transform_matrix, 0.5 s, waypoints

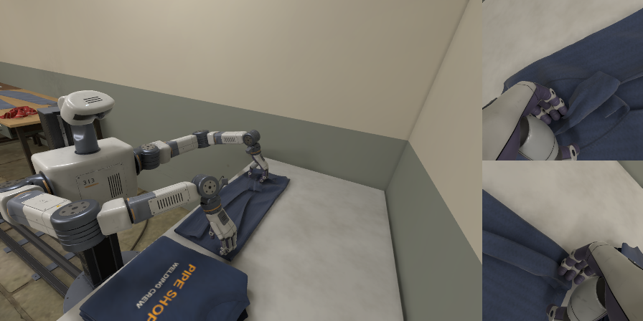R 575 154 36, -23 -3 -97, 96 14 -24, 44, tips 15 17 124, 21 76 125, 4 77 125, -13 77 122, -28 79 110. L 430 611 40, -25 -11 -96, -89 -36 27, 43, tips 15 -17 124, 21 -76 125, 4 -76 125, -13 -77 122, -28 -79 109. Base. Camera 927 -287 615, -50 75 -42, 81 59 8
right matrix: -0.139 0.962 -0.234 0.575 0.990 0.135 -0.030 0.154 0.002 -0.236 -0.972 0.036; gripper: 0.044; thumb: 0.015 0.017 0.124; index: 0.021 0.076 0.125; middle: 0.004 0.077 0.125; ring: -0.013 0.077 0.122; little: -0.028 0.079 0.110
left matrix: 0.376 -0.892 -0.251 0.430 -0.927 -0.360 -0.107 0.611 0.005 0.273 -0.962 0.040; gripper: 0.043; thumb: 0.015 -0.017 0.124; index: 0.021 -0.076 0.125; middle: 0.004 -0.076 0.125; ring: -0.013 -0.077 0.122; little: -0.028 -0.079 0.109
base: 0.000 0.000 0.000

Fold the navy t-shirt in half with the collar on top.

right matrix: -0.140 0.959 -0.246 0.506 0.990 0.135 -0.035 0.154 0.000 -0.249 -0.969 0.042; thumb: 0.015 0.018 0.124; index: 0.021 0.077 0.125
left matrix: 0.377 -0.889 -0.260 0.359 -0.926 -0.362 -0.104 0.579 -0.002 0.280 -0.960 0.044; gripper: 0.044; index: 0.021 -0.075 0.125; middle: 0.004 -0.075 0.125; little: -0.027 -0.078 0.109
